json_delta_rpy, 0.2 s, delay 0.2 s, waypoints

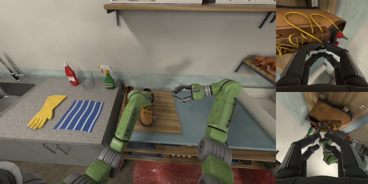R 604 -199 276, 30 81 -50, -83 -4 -56, 14, tips 18 -15 146, 18 15 147, -18 15 147, -18 -15 146. L 664 -51 171, 67 -37 -65, 71 3 71, 0, tips 19 7 147, 18 -9 147, -18 -5 147, -18 6 147. Base. Camera 116 13 723, 74 4 -67, 6 -100 1

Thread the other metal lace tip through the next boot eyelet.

{"right": {"position": {"x": 0.0, "y": 0.1, "z": 0.0}, "thumb": {"thumb_x": 0.0, "thumb_y": -0.7, "thumb_z": 0.9}, "index": {"index_x": 0.0, "index_y": 0.5, "index_z": 0.7}, "middle": {"middle_x": 0.0, "middle_y": 0.4, "middle_z": 0.2}, "ring": {"ring_x": 0.0, "ring_y": -0.1, "ring_z": 0.0}}, "left": {"position": {"x": -0.2, "y": -0.2, "z": -0.3}, "rotation": {"roll": -0.2, "pitch": 0.9, "yaw": 0.0}, "grip": 0.09, "thumb": {"thumb_x": 0.0, "thumb_y": 7.7, "thumb_z": 0.0}, "index": {"index_x": 0.0, "index_y": -6.1, "index_z": -0.2}, "middle": {"middle_x": 0.0, "middle_y": -9.6, "middle_z": -0.2}, "ring": {"ring_x": 0.0, "ring_y": 8.2, "ring_z": -0.4}}, "base": {"forward": -0.6, "left": -0.8, "turn_left": 0.0}}
